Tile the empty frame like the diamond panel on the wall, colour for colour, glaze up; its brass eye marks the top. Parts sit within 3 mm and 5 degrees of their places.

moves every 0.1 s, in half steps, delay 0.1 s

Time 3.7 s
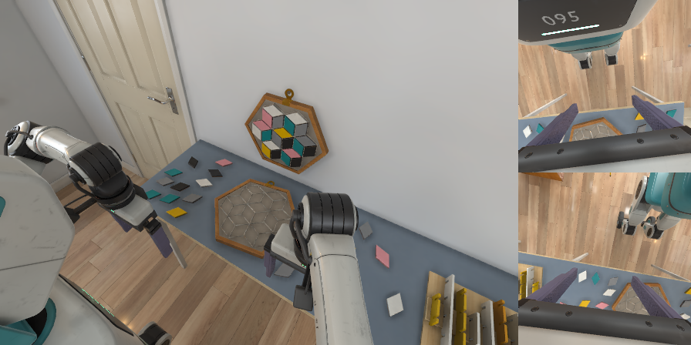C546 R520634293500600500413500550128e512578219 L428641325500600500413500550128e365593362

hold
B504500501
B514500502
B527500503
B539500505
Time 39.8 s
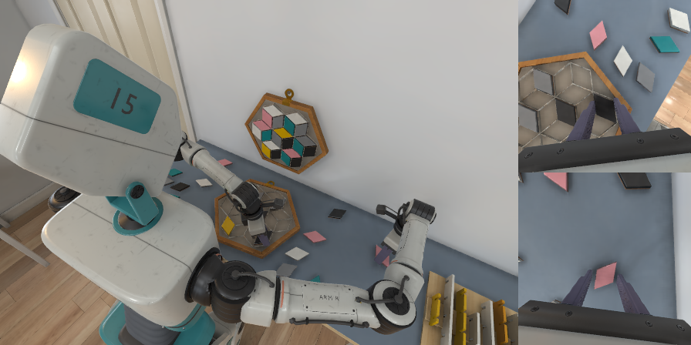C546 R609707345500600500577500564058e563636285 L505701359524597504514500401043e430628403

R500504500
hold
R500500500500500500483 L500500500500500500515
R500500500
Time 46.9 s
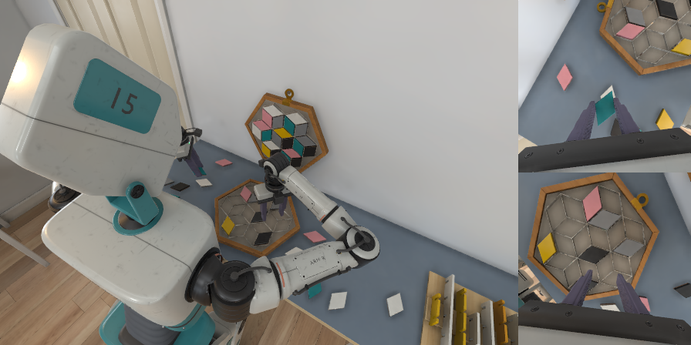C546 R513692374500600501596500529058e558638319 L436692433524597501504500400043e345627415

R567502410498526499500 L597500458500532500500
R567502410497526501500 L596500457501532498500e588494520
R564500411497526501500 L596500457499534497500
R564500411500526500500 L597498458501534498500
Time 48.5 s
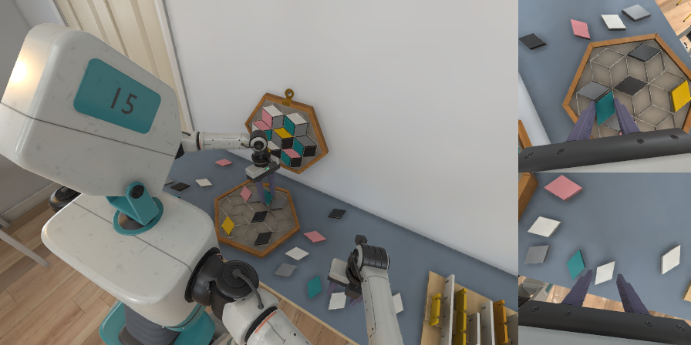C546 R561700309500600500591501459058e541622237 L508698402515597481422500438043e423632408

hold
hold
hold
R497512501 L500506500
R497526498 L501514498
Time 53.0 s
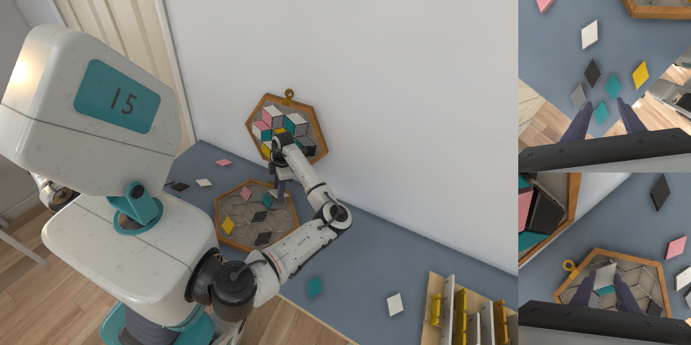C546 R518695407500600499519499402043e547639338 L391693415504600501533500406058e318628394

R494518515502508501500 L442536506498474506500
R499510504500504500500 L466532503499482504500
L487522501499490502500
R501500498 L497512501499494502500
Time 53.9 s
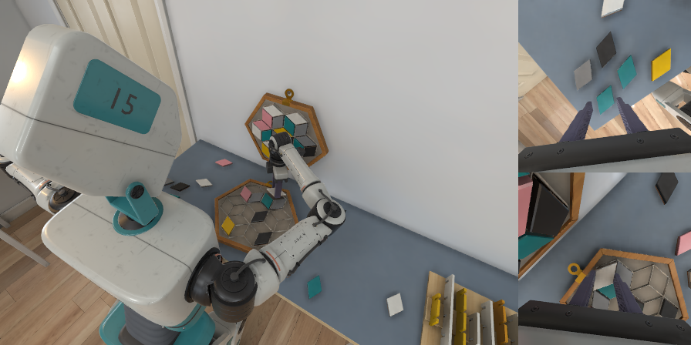C546 R517698411500600500514500401043e544640341 L380701416500600500550500413058e311631385

R502512497 L503528499500490500500
R501516498 L502532501500492500500
R500514500 L500530500
R500510500 L500520500
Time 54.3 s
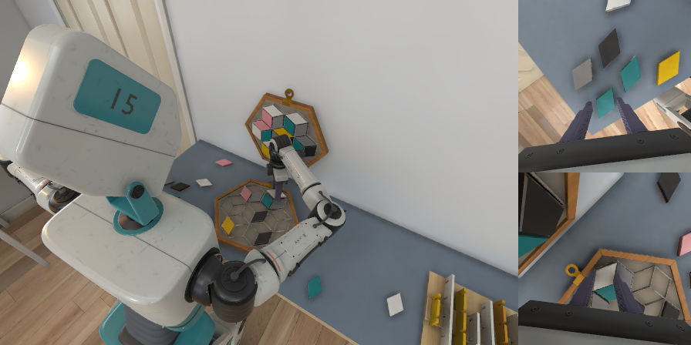C546 R517701410500600500514500401043e544642341 L380707416500600500555500416058e312631386

R498506499 L500510500
L500504500
R500500500
hold
R500500500500500500515 L500500500500500500483
hold
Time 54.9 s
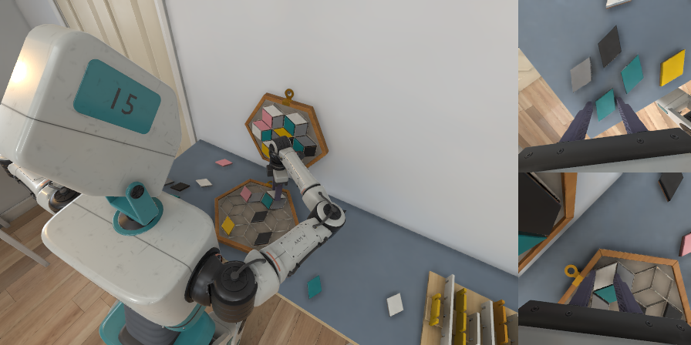C546 R517702410500600500514500401043e544642341 L380709416500600500555500416058e312631386

hold
hold
hold
hold
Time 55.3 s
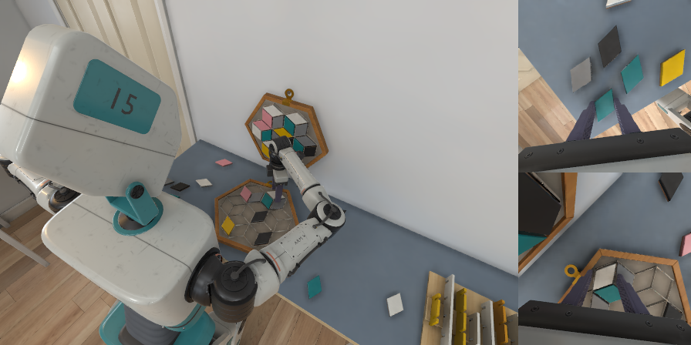C546 R517702410500600500514500401058e544642341 L380709416500600500555500416043e312631386

R500490500 L500492500500500500490
R501474498 L500476500
R514462483 L509456494500504500500
R537460457 L525436488500512500500
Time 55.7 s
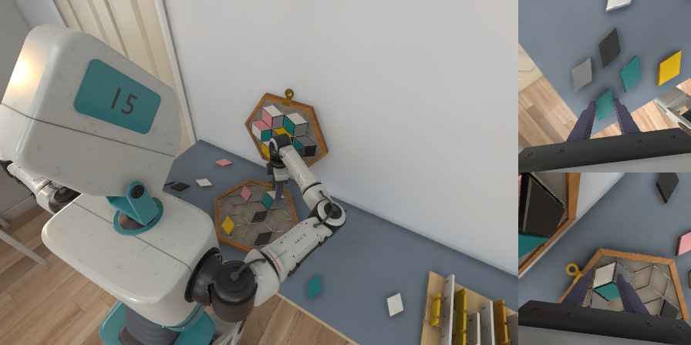C546 R517698410500600500514500401058e544641341 L380705416500600500554500416043e312631386

R554468436500498500500 L546436479500520500500
R562480424500496500500 L569452467500528500500
R567492417499494502500 L582470462500532500500e555476568
R569498419499494502500 L587486458500532500500e571474573
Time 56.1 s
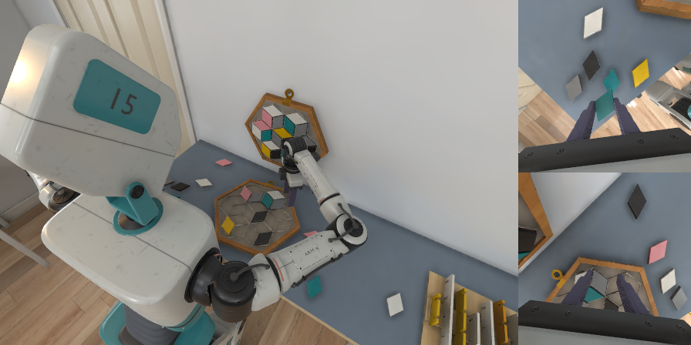C546 R530692395500600501516500401058e553639328 L393693410500600500539500408043e317629393

R569500419 L590494458500532500500e581476573
R567502417498496499500 L590498458498532499500e591482568
R567500417497494501500 L590500458498532499500e599484561
R569500419497494501500 L590500458499532497500e606486551
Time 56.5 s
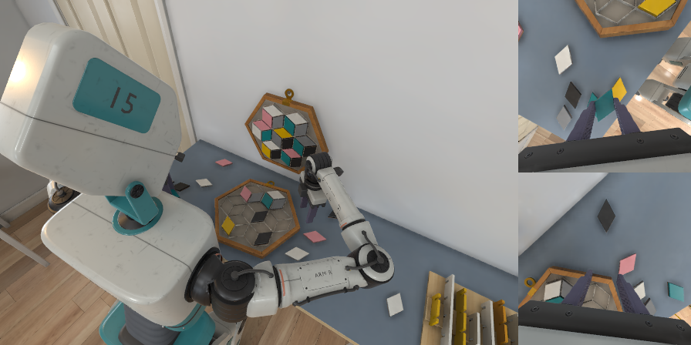C546 R545692377500600500520500402058e561638307 L412692401499600500515500401043e336623410

R569500419500496500500 L590500458499532497500e607488542
R567500417500496500500 L588500457498532499500e611488533
R569500419498496499500 L590500458500532500500
R569500419498496499500 L589500459501532498500
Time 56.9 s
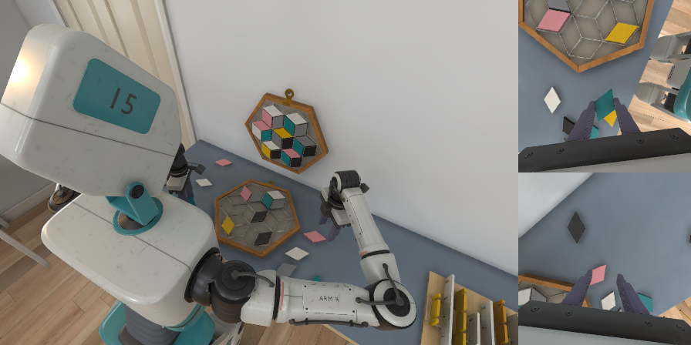C546 R560692358500600500523500403058e563636286 L432692391499600500490500401043e361620420

R569500419500496500500 L589500459499532497500
R567500417500496500500 L590498458499532497500
R567500417498496499500 L590500458500532500500
R569500419497494501500 L589500459500532500500
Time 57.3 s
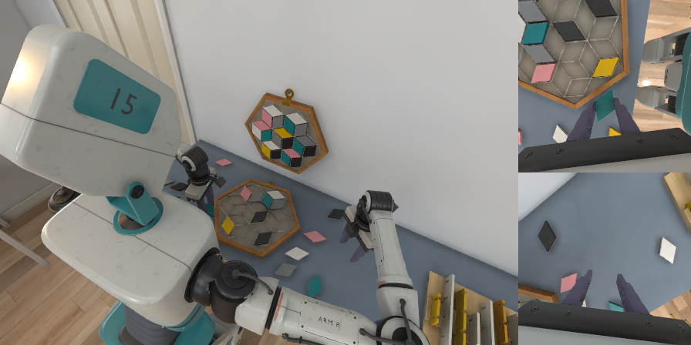C546 R576692340500600500526500404058e560632268 L453692382499600500465500406043e386620422

R569500419499494502500 L589500459499532497500
R569500419500496500500 L590500458499532497500
R567502417501496498500 L588502457499532497500
R566508419498496499500 L587506458499534497500
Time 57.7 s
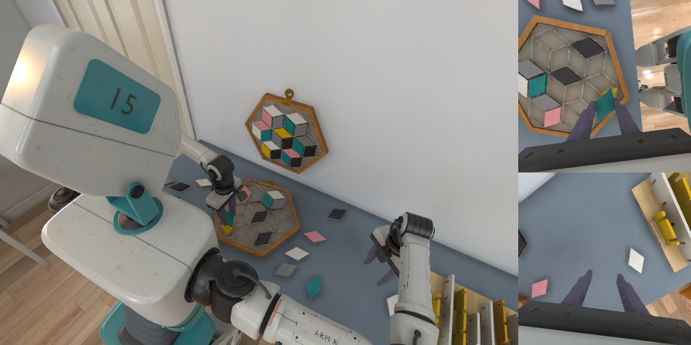C546 R591692322500600500530500405058e555629257 L473692373499600500443500418043e408621416

R560520427498496499500 L581512464501532498500
R551532440498496499500 L569522470501530498500
R536534459501496498500 L549526478499526497500
R516530480 L526524491498518499500
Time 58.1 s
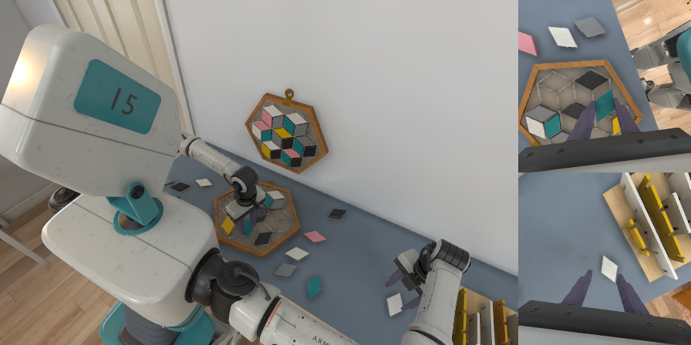C546 R603697307500600500533500406058e553627252 L489696365499600500425500434043e425623406

R505518493498498499500 L508516498500508500500
L502508501
R500502500 L500502500
hold
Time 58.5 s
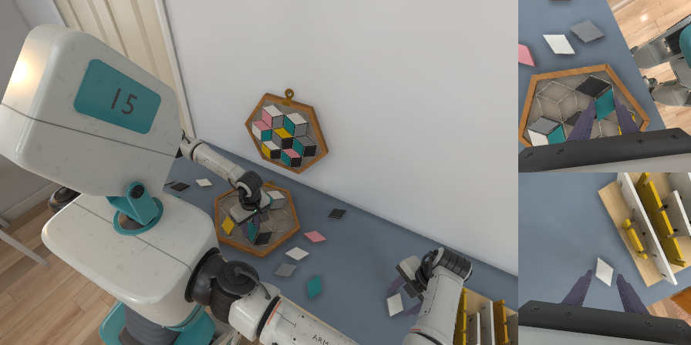C546 R605701305500600500534500406058e553627252 L491699364500600500421500438043e428626404

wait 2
R501514503 L501506498500502500500
R501530503500502500500 L502514497
R499534502 L502518497
R499528502 L501516498
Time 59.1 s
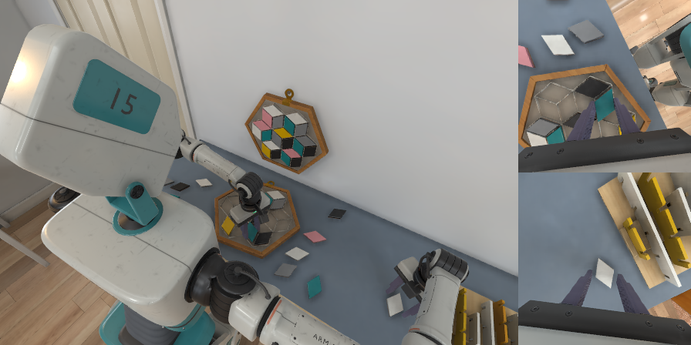C546 R605704305500600499534499406058e553627252 L492700364500600500421500439043e429627404

R499520502 L500512500
R500510500 L500508500
R500504500
hold
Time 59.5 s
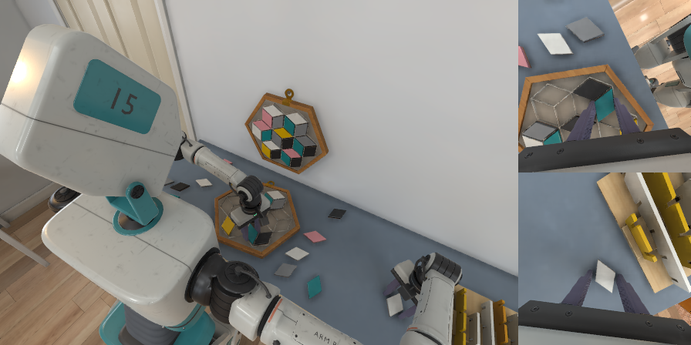C546 R605709306500600499533500406058e553627253 L492703363500600500421500439043e429628403

hold
R500500500500500500483 L500500500500500500515
hold
hold
hold
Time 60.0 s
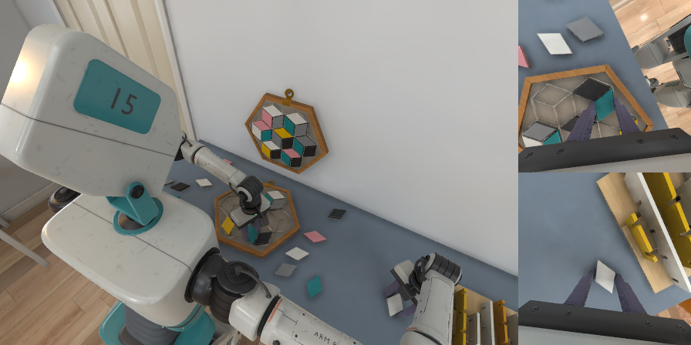C546 R605709306500600500534500406043e553627253 L492703363500600500421500439043e429628403

hold
hold
R500498500500500500490 L498496499
R500482500 L497482501
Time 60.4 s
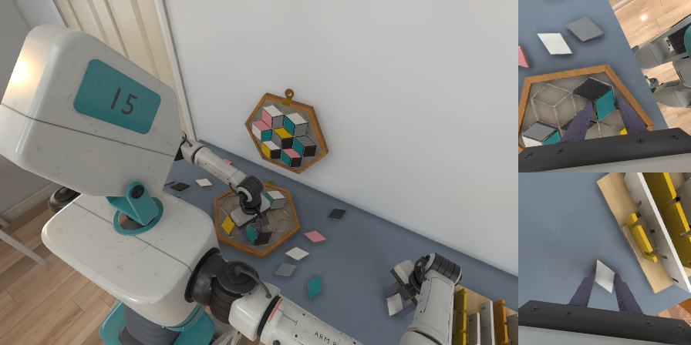C546 R605709306500600499534499406043e553627253 L492703363500600500421500439058e429628403

R498464503 L494466505500498500500
R482444512503496499500 L471456521500492500500
R464432524500492500500e493500485 L447454538500484500500
R442440538500490500500e496504492 L427468552500476500500
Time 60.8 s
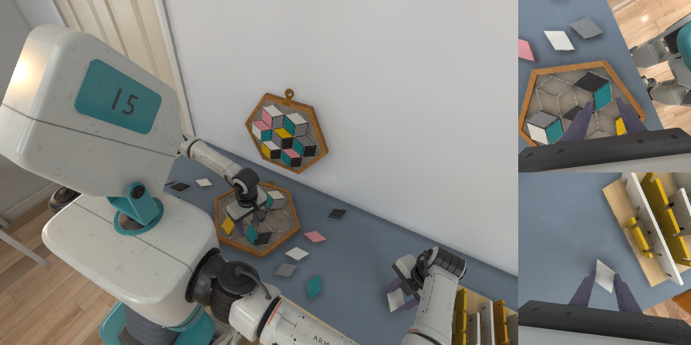C546 R602700307500600500535500406043e552626251 L487696366500600500424500435058e426624406

R425462552499488502500 L417484560500470500500
R415482556499486502500 L413494562500466500500
R411492558502484501500 L413498562499466502500e401488538
R411498558502484501500 L413502562499468502500e399492530
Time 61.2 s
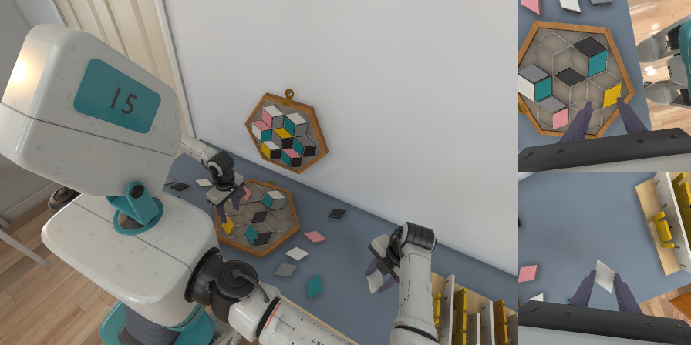C546 R585692319501600500545499410043e552627251 L469692380501600500441501419058e407621417

R413500559501486503500 L413500562499468502500
R413500559499486502500 L413500562501468503500
R413500559499486502500 L413502562501466503500
R413500559502486501500 L412502563502466501500
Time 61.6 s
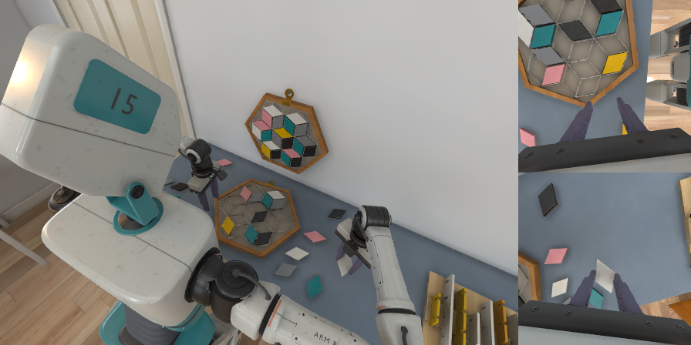C546 R565692332501600500555499416043e555629256 L450692393501600500463500407058e383621422

R411500558502486501500 L412500563500468500500
R411500558499484502500 L413498562499468502500
R413500559499484502500e523516582 L413500562501468503500
R413500559502486501500e518512583 L413502562501468503500
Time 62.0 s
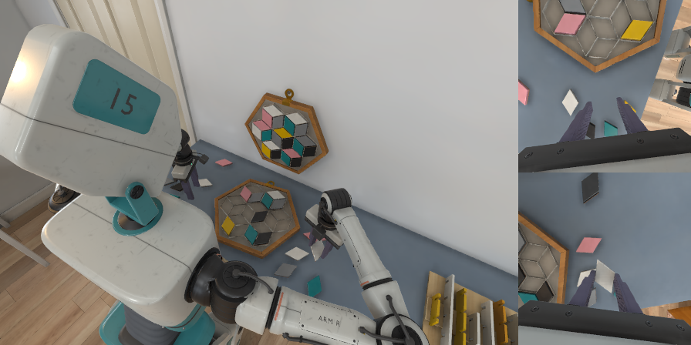C546 R545692345500600500564499423043e560633269 L430692407501600500488500401058e358622420

R413500559502486501500 L413500562502466501500
R413500559500486500500 L413500562500466500500e418504457
R413500559500486500500 L415500563500468500500
R411500558501484503500 L413506562502468501500
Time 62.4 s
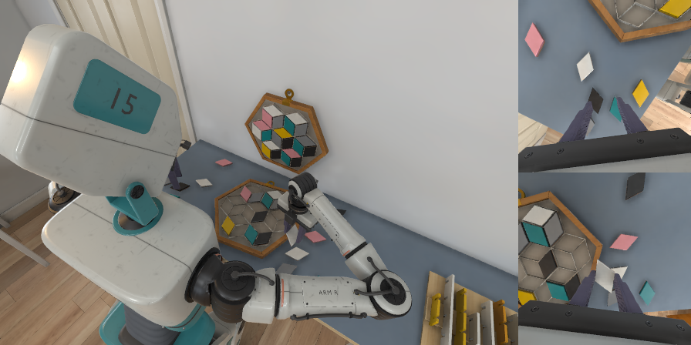C546 R526692358501600500572499431043e563636291 L410692421501600500514500401058e338624411

R411500558501484503500 L416514558501468503500
R413500559502486501500 L429526550499468502500
R413500559502486501500 L445536540502470501500
R413500559500486500500e455500603 L468534524502478501500
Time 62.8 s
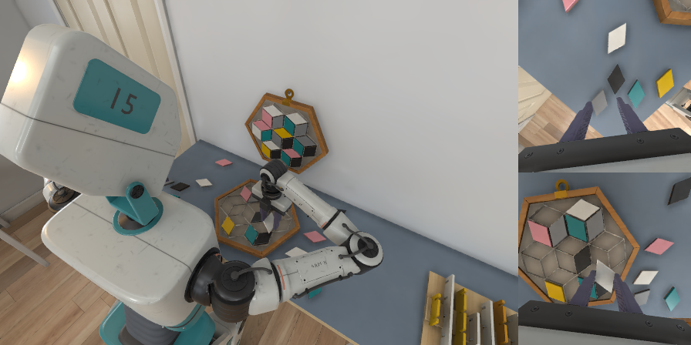C546 R506692371500600500579500439043e559639315 L393696433501600499538499407058e325627402

R413498559500486500500e454474595 L487524508502486501500
R413498559502486501500e446472589 L499512502
R413500559502486501500 L501504498
R413504559502484501500
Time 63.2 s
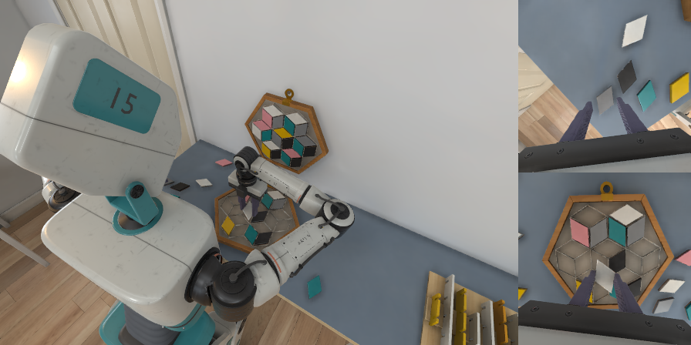C546 R487692384501600499586499448043e548636337 L391701435500600500546500411058e324629401

R415508556502484501500
R425516548502486501500
R441526539502488501500
R466528525502490501500
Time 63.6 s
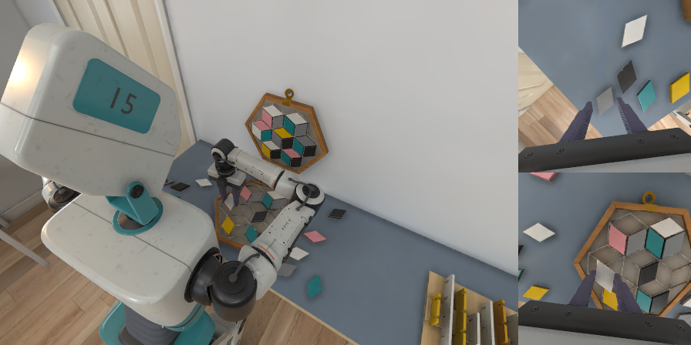C546 R469695395501600499591499458043e532636353 L391701435500600501546501411058e324629401

R485522511502494501500
hold
R500502500502500501500
hold
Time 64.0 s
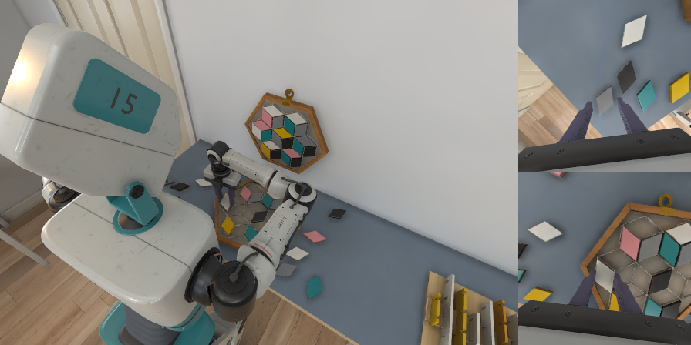C546 R466699397500600500593500462043e527638356 L391701435500600501546501411058e324629401

hold
hold
R499508497500498500500 L497514501
R499516494 L497530501498498499500
R501518496 L497534501
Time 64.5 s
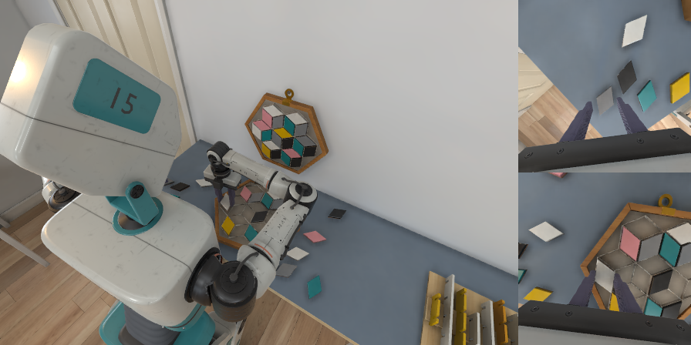C546 R465699397500600500593500463043e528639356 L390702435500600501546501411058e324629401

R501516498 L500530500
R500512500 L500520500
R500508500 L500510500
hold
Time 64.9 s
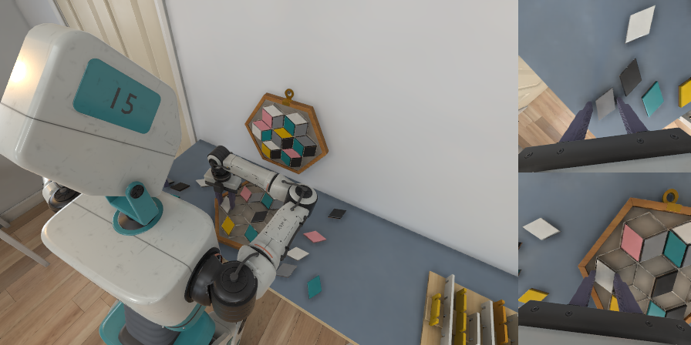C546 R466703397500600500593500463043e528641355 L390709435500600500547500411058e324630401

hold
R500500500500500500515 L500500500500500500483
hold
hold
hold
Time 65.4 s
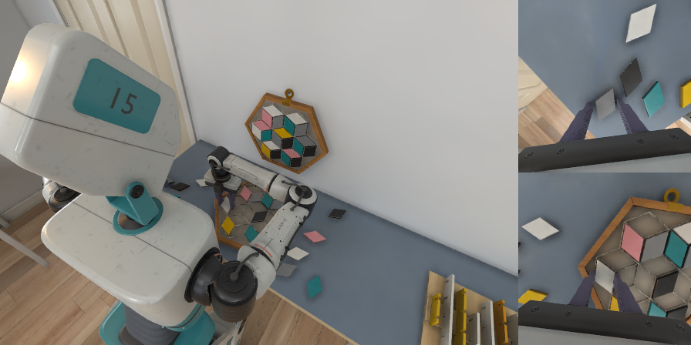C546 R465703397500600500593500463043e528641355 L390709435501600500547500411054e324630401

hold
hold
R500498500 L500498500500500500490
R500484500 L500484500
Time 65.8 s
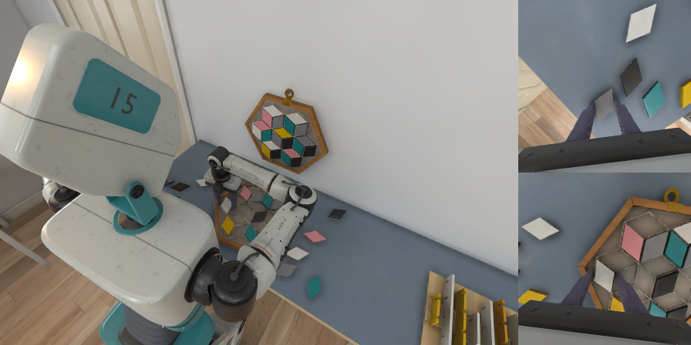C546 R465703397500600500593500463058e528641355 L390709435500600500547500411043e324630401

R506468499 L504466498500502500500
R530456499501502498500 L516446491502508501500
R560454498504504498500 L533434484500516500500e515478513
R583466497507506497500 L556442476500524500500e532476527
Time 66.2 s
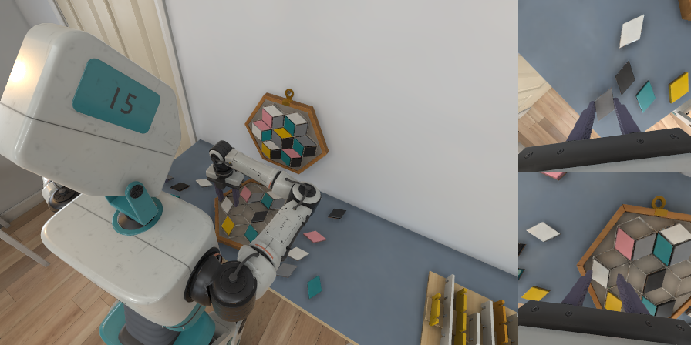C546 R470696397501600501592500462058e530638354 L393700434501600501543500410043e324629401

R594480497508508496500 L573460465499530502500e550480540
R599492498508508496500 L582480459499532502500
R600496496508508496500 L586490457500534500500
R600498496509508494500 L586498457498534499500
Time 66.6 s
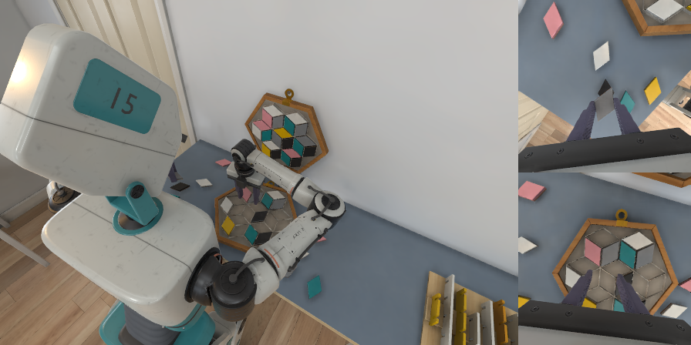C546 R491692396503600507590500457058e543635343 L409692426499600500521500402043e334625409

R600500496509508494500 L587500458498532499500
R600500496508508496500 L587500458499532497500e579490533
R600500496508508496500 L587498458501534498500e580488529
R598498495509508494500 L586498460501534498500e591492524
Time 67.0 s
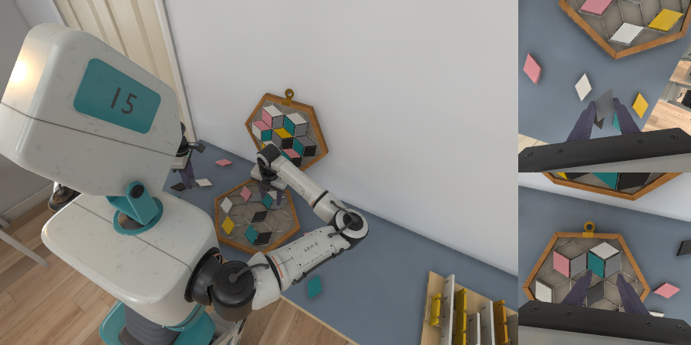C546 R514692395507599514587500451058e553635329 L428692417500600500495500400043e351623418

R600498496509508494500 L587500458498532499500e590492518
R600500496509508494500 L586500457498532499500e591496512
R600500496509508494500 L586500460501532498500
R598498495507506493500 L586500460501532498500
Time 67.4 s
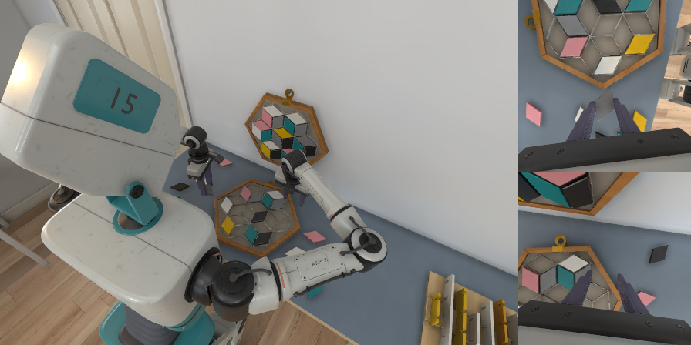C546 R536691394512597520584500446058e559634315 L448692407499600500469500405043e372621422

R598498495507508493500 L587500458498534499500
R598500495509508494500 L587500458498534499500
R599502494509508494500 L586500457501532498500
R598506495507508493500 L586504457501532498500
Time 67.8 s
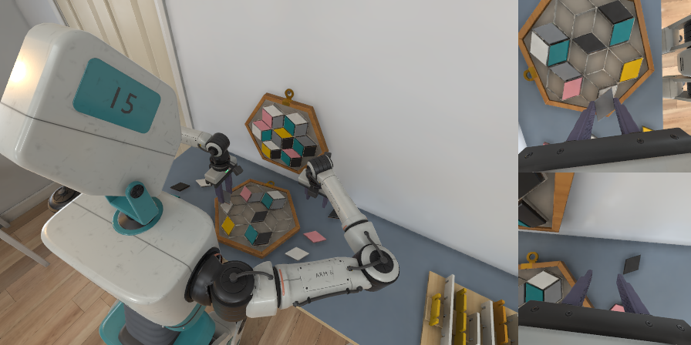C546 R558691393518595525581500441058e562635305 L467692398499600499446499416043e393622421

R596512496507508493500 L583508460501532498500
R581524495507508493500 L573518465499532497500
R561534496507508493500 L558526472499530497500
R533532498506504495500 L535526485501522498500
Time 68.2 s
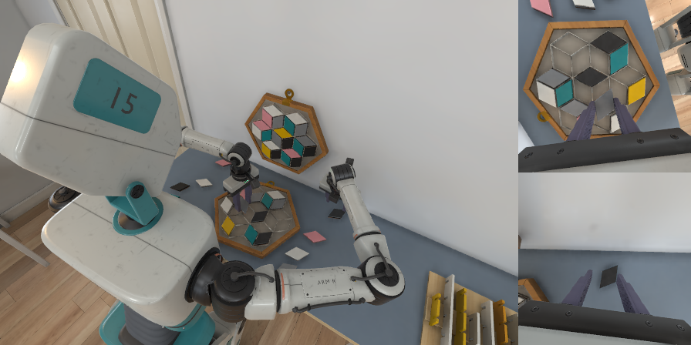C546 R578696392524593529577500436058e563636298 L484695389500600500427499432043e412624414

R513522499505502496500 L515520493501514498500
R503510499 L504510498
L500502500
hold
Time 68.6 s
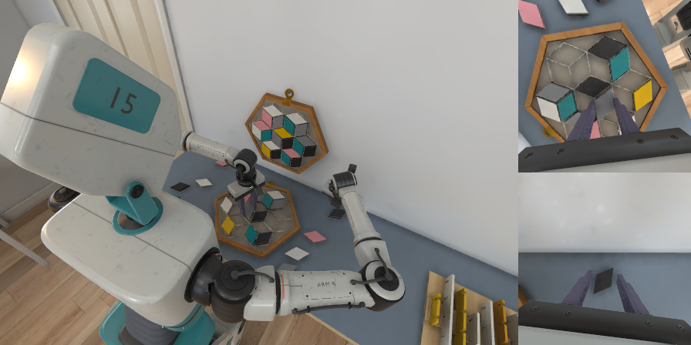C546 R581700392526591531576500435058e563638296 L488699388500600500421500439043e417626412

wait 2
R497516501 L500508500
R497530501 L501514498
R500534500e500500500 L501518498
R500530500e500500500 L500516500
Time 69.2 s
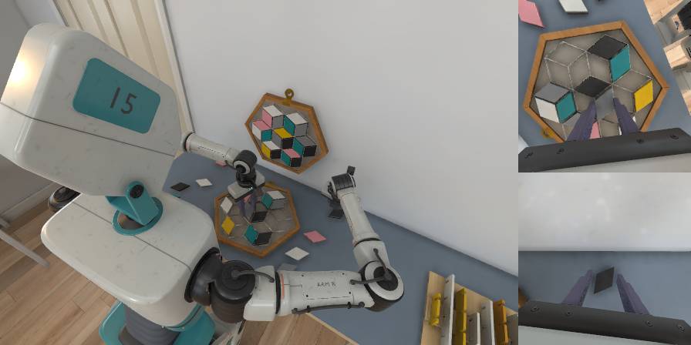C546 R580703392526591531576500435058e563639296 L488700388500600500421500439043e417627412

R500518500 L498512499
R500512500 L498508499
hold
hold
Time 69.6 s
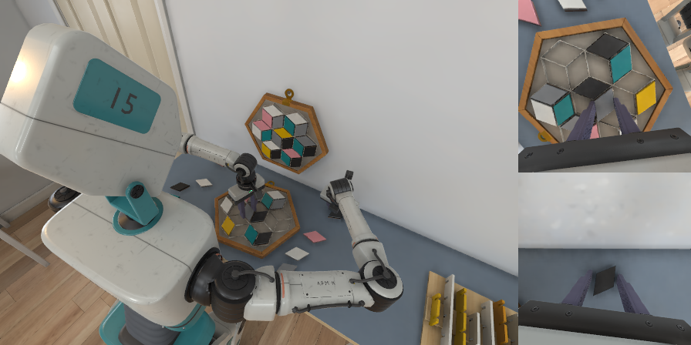C546 R580708392526591531576500435058e563639296 L488703388500600500421501438043e417629412

R500500500500500500483 L500500500499500502515
hold
L500500500500500500500
hold
